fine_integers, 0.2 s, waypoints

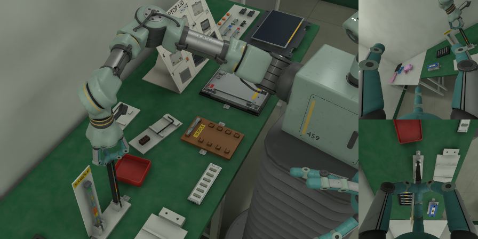R 470 -459 1005, 1 0 -100, 32 95 1, 0, tips 0 -6 132, 6 3 132, -5 4 132. L 432 54 1254, 61 -79 -11, -78 -56 -28, 142, tips 0 82 147, 71 -41 147, -71 -41 147. Base. Camera 894 127 1881, -54 -44 -72, -63 78 0
46987,-45907,100516,5161,30937,82,0,0,-563,13191,609,332,13184,-487,353,13226,43174,5377,125396,17150,-11642,17670,14210,0,8202,14656,7110,-4105,14652,-7110,-4104,14652,0,0,0

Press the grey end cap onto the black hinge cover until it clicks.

47101,-45953,100846,5155,30950,74,0,0,-1263,13191,1009,532,13084,-887,553,13026,43092,5310,125448,17130,-11647,17696,14210,0,8202,14656,7110,-4105,14652,-7110,-4105,14652,7,-17,2
